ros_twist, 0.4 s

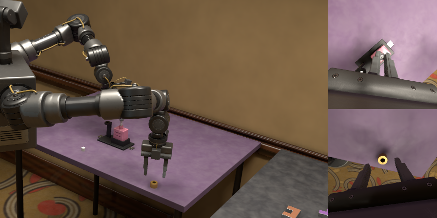R 535 -319 59, 0 0 -100, 87 -50 0, 58. L 536 52 133, 39 -15 -91, -36 -93 0, 11. Base. Camera -154 -1692 908, 42 83 -36, 90 -42 9

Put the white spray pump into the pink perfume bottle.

right_twist: {linear: {x: 0.000, y: 0.000, z: 0.000}, angular: {x: 0.00, y: 0.00, z: 0.00}}
right_gripper: {position: 0.058}
left_twist: {linear: {x: 0.001, y: -0.001, z: -0.039}, angular: {x: 0.00, y: 0.00, z: 0.00}}
left_gripper: {position: 0.007}
cmd_vel: {linear: {x: 0.000, y: 0.000}, angular: {z: 0.000}}
